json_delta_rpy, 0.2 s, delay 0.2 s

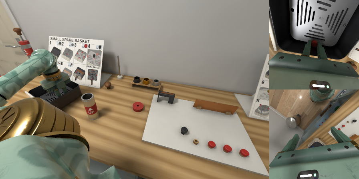R 346 -222 349, 0 0 -100, 0 100 0, 110. L 136 664 48, 1 0 -100, 94 33 1, 21. Base. Head 52 37. Camera 144 68 449, 49 62 -61, 78 -62 0

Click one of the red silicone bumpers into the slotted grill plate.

{"left": {"position": {"x": 0.0, "y": -0.2, "z": -4.7}, "grip": 0.00}}
